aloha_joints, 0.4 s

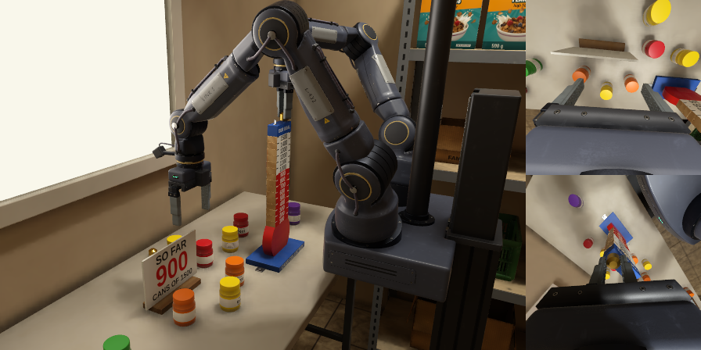R joints 6 32 68 93 -38 94 -167, 361 -30 432, 0 0 -100, -81 59 0, 25. L joints -4 29 -15 101 -17 49 3, 461 281 222, 0 0 -100, 0 -100 0, 107. Torso joints 578. Base. Camera -143 1066 626, 44 -85 -30, -89 -47 1
[-0.078, 0.505, -0.257, 1.764, -0.300, 0.856, 0.053, 0.97, 0.103, 0.558, 1.183, 1.620, -0.667, 1.649, -2.910, 0.23, 0.578, 0.000, 0.000, 0.000]

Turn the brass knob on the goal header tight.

[-0.078, 0.505, -0.257, 1.763, -0.300, 0.857, 0.053, 0.97, 0.042, 0.493, 1.055, 1.618, -0.601, 1.605, -2.467, 0.14, 0.578, 0.000, 0.000, 0.000]
